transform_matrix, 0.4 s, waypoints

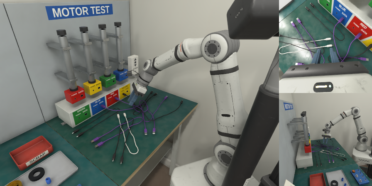R 512 291 109, 5 51 -86, 100 -9 0, 30. Base. Camera -269 484 616, 83 -26 -49, -30 -95 0
matrix: 0.079 0.996 0.051 0.512 0.856 -0.094 0.508 0.291 0.510 0.004 -0.860 0.109; gripper: 0.030
base: 0.000 0.000 0.000

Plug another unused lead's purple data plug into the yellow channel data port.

matrix: -0.357 0.910 -0.212 0.438 0.785 0.416 0.459 0.270 0.506 -0.003 -0.863 0.104
